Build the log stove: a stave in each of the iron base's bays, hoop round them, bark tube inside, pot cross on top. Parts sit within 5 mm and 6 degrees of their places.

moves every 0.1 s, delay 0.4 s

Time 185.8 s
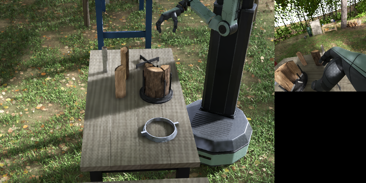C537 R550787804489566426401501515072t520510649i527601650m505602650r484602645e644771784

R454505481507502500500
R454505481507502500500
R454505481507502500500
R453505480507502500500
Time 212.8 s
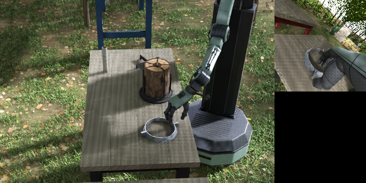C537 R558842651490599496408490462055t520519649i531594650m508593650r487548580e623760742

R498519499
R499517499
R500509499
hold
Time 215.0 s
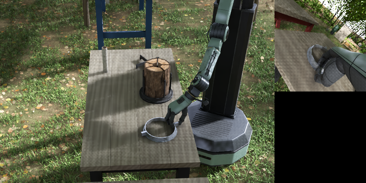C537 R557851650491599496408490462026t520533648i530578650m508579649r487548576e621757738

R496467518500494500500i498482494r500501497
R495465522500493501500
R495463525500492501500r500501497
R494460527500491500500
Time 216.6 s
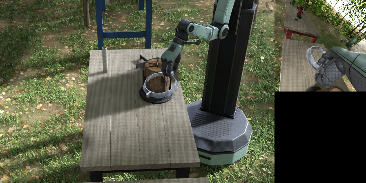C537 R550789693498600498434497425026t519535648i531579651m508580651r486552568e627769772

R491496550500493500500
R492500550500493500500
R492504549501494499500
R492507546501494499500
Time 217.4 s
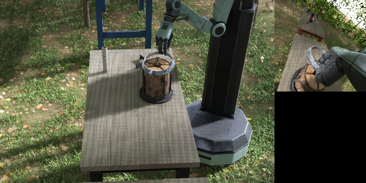C537 R544782735500600501454501411026t520534648i531579651m508580651r486552568e625770781

hold
hold
hold
R500505502499500502500
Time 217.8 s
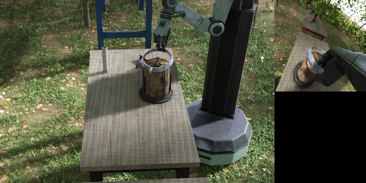C537 R543785746501600501458501409026t520534648i531579651m508580651r486552568e624770783

R500512503499500503500
R501515503499501503500
R501515502
R501515502
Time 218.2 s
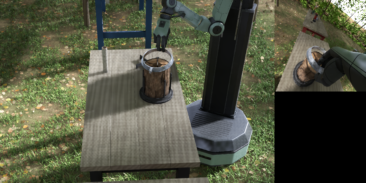C537 R543785746500600502458502409026t520534648i531579651m508580651r486552568e625770783

R501514502
R500512500501500500500
R499508498502499499500
R499503498
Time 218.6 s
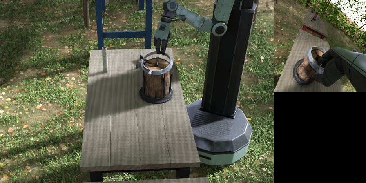C537 R543793747498600502458501409026t520534648i531579651m508580651r486552568e630770784

R500500499
hold
R501498500499501501500t504525492i497481494m500482492
hold
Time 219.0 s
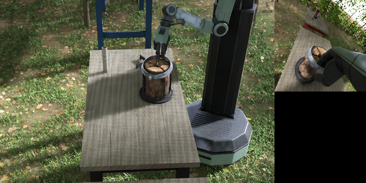C537 R543798747499600505458505409026t520534648i531579651m508580651r486552568e630770784

hold
R500500500500500500500t503519495i498486496m499487495
Rt501507499i500495499m499496499
Rt499500500i500501500m499500500
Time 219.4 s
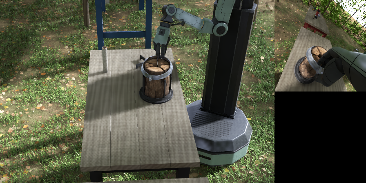C537 R543798747499600506458505409026t520534648i531579651m509580650r486552568e631770784

Rt500499500m500501500
Ri500501499
Rt500500499m500500499
Rt500497500i500504500m500502499r500499502
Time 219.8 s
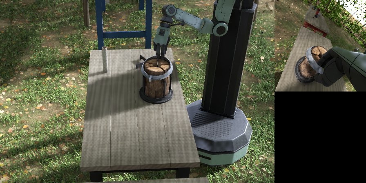C537 R543798747500600507458506409027t520533649i531580651m509580651r486552568e630770783

Rt500493500i500507500m500506499r500497507
Rt500490501i500509500m500508500r500497508
Rt500489501i500509500m499510500r500498508
Rt500492500i500507500r500499505
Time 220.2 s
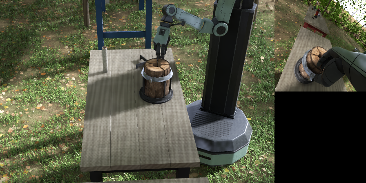C537 R543798747499600506458505409029t520532648i531581650m509581651r486552568e630770784

Rr500500504
Rr500500502
hold
hold
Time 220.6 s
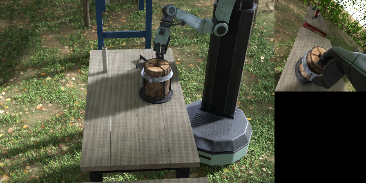C537 R543798747499600506458505409050t519522649i531591650m508591650r487549577e631770784

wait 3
R500498500
R500489499
R496481499500501500500
R481482506499507500500
R466489515499514500500
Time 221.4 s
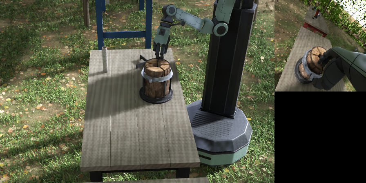C537 R543798747499600506458505409055t520519648i531594650m508593650r487549579e630770784

R457497520499517500500
R455502521499517500500
R455504522499518501500
R456505522499518502500
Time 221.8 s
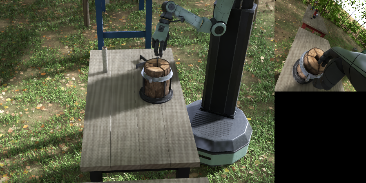C537 R537791749499600505451504413055t520519648i531594650m508593650r487549579e623769783

R456505522499517502500
R456506522499518502500
R455507522499518502500
R455507522500518502500
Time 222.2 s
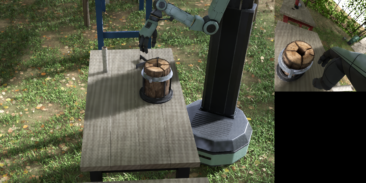C537 R517792758501600503429503429055t520519648i531594650m508593650r487549579e613767784

R456506522500518502500
R456506522500518502500
R456506522500518502500
R456507522500517503500
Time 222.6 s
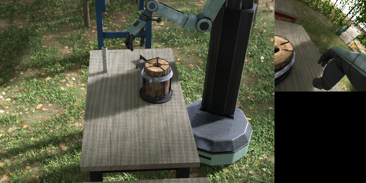C537 R497795768500600501413501451055t520519648i531594650m508593650r487549579e602763786

R456507522500518503500
R456507522500518502500
R458507521500517502500
R462507518500515503500
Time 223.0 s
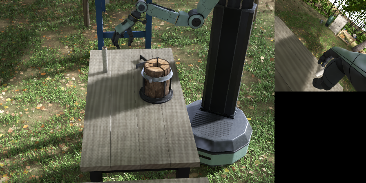C537 R478798778499600500403499476055t520519648i531594650m508593650r487549579e589756787

R471506513501512503500
R481504509501508502500
R491502504501504501500
hold
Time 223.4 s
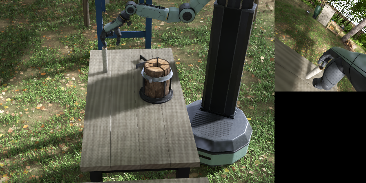C537 R459801788498600499400498502055t520519648i531594650m508593650r487549579e575745789

R500501499500500501500
hold
R501500500
hold
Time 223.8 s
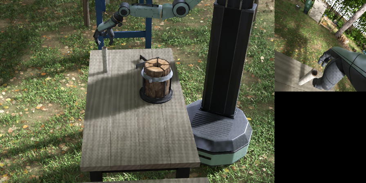C537 R452802792496600500401496512056t520519648i531594650m508593650r487549579e570741788

hold
R500509498
R499517497
R499518497
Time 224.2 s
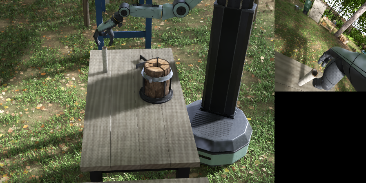C537 R452802791496600500401496512056t520519648i531594650m508593650r487549579e571741788

R499514499
R500508500
hold
hold
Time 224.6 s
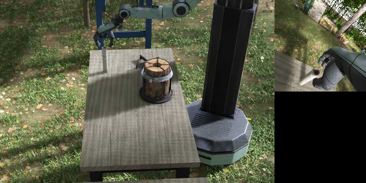C537 R451807791496600500401496512056t520519648i531594650m508593650r487549579e569740788

Rt500502500i500497500m500498500
Rt500505500i500494500m500495500
Rm500495500
Rt500504500i500494500m500495500
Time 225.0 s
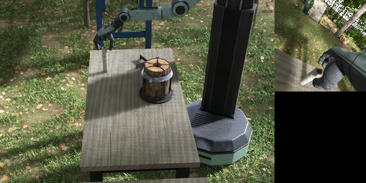C537 R451810790496600500401496512056t520519648i531594650m508593650r487549579e569740788

Rt500504500i500494500m500494500
Ri500494500
Rt500503500i500494500m500494500
Rt500504500i500494500m500494500
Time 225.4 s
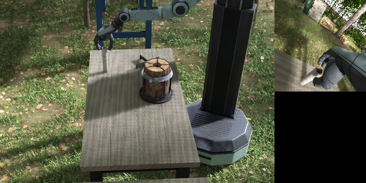C537 R451810790496600500401496512046t520523649i531588650m508589650r487549579e569740788

Ri500494500m500494500
Rt500504500i500494500m500494500
Rt500504500i500494500m500494500
Rt500501500m500494500
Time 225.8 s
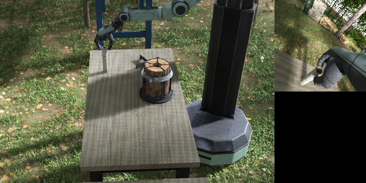C537 R451810790496600500401496512036t520526649i531581650m508582650r487549579e569740788

Ri500497499m500499499
Rt500505499i499497499m500499499
Rt501511498i499496498m500498498r500500497
Rt501513497i499495498m500496498
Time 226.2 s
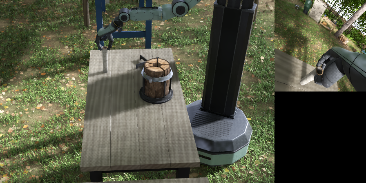C537 R451810790496600500401496512027t520529649i531575651m508575650r487549579e569740788

R500498500i499494498r500500496
R501488499t501511498m500495499r500500497
R503478497i499493498r500500497
R511473491r500500497
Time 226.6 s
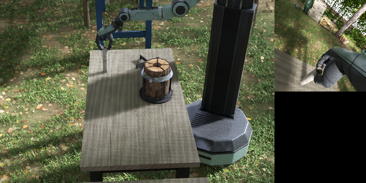C537 R451810790496600500401496512025t520530649i531575650m508575650r487549578e569740788

R519473486501499499500r500501497
R524473482501498499500
R527473478500497500500r500501497
R530473476
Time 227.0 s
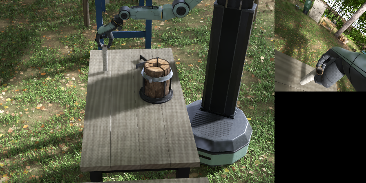C537 R452804789495600500401495512025t520530649i531575650m508574650r487549574e573743787

R532471475500498499500r500501497
R534470474500497498500
R534471473500497498500
R534472473500497499500
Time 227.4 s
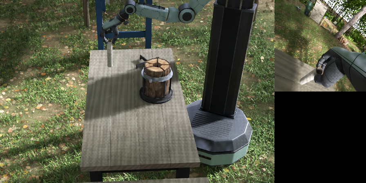C537 R463792781495600501401495509025t520530649i531574650m508574650r487550570e583752783

R535472472500497499500
R535472472500497499500
R534472473500497499500
R535472473500497498500
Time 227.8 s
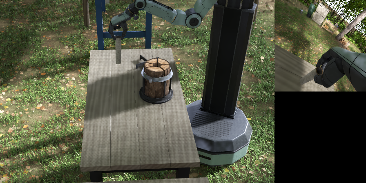C537 R478778769495600501400495506025t520530649i531574650m508574650r487551568e591757779

R535473472500497498500
R535474471500497499500
R537476471500497499500
R538479470500497499500
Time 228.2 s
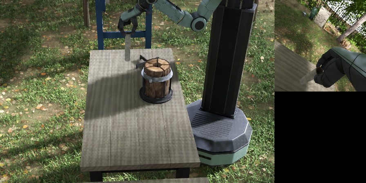C537 R494766757495600500400495501025t520530649i531574650m508574650r487551568e596759775

R539485469500497499500
R540491469500497498500
R539497469500497498500
R535502472500497499500
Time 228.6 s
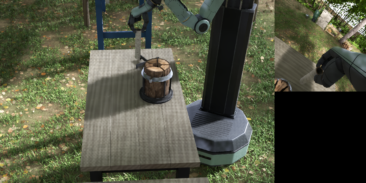C537 R510755745495600500400495497025t520530649i531574650m508574650r487551568e600760769

R527504479
R517504487
hold
R501501499
